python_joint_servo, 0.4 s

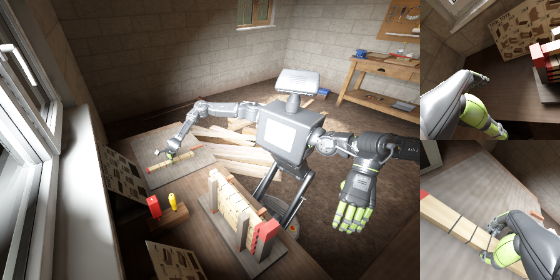R joints 91 58 -114 76 64 -88 126, 486 -520 36, 0 0 -100, -19 -98 0, 30, tips 15 24 124, 24 69 125, 6 69 125, -10 40 64, -21 39 58. L joints 7 110 23 117 96 -82 48, 387 382 360, -1 0 -100, -97 -26 0, 96, tips 15 12 123, 21 -106 124, 4 -106 125, -13 -107 122, -28 -104 102. Torso joints 408. Base. Camera 904 389 896, -52 -62 -59, -75 67 -3
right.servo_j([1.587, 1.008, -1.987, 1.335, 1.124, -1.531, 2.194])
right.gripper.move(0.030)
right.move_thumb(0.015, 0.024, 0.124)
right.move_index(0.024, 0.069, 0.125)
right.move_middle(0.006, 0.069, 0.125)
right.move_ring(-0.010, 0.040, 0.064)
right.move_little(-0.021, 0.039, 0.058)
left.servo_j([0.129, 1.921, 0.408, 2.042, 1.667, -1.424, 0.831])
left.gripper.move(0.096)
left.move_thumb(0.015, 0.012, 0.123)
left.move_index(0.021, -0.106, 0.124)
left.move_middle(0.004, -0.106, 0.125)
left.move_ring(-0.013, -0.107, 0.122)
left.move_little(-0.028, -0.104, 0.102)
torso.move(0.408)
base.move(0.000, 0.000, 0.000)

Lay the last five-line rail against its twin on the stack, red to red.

right.servo_j([1.631, 1.029, -1.970, 1.368, 1.124, -1.584, 2.175])
right.gripper.move(0.015)
right.move_thumb(0.020, 0.065, 0.107)
right.move_index(0.021, 0.047, 0.118)
right.move_middle(0.005, 0.049, 0.117)
right.move_ring(-0.010, 0.040, 0.059)
right.move_little(-0.020, 0.040, 0.055)
left.servo_j([0.133, 1.918, 0.407, 2.043, 1.667, -1.427, 0.831])
